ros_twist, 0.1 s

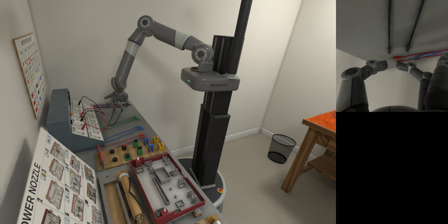R 555 -268 54, -2 -60 -80, 96 -24 15, 19, tips 0 -23 158, 30 123 158, 0 20 160, -30 125 157. Base. Camera 566 1036 609, -26 -87 -43, -96 26 6

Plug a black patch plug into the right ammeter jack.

twist: {linear: {x: -0.003, y: -0.001, z: -0.108}, angular: {x: -0.43, y: 0.05, z: -0.21}}
gripper: {position: 0.020}
thumb: {thumb_x: 0.000, thumb_y: 0.000, thumb_z: 0.000}
index: {index_x: 0.000, index_y: 0.000, index_z: 0.000}
middle: {middle_x: 0.000, middle_y: 0.000, middle_z: 0.000}
ring: {ring_x: 0.000, ring_y: 0.000, ring_z: 0.000}
cmd_vel: {linear: {x: 0.000, y: 0.000}, angular: {z: 0.00}}
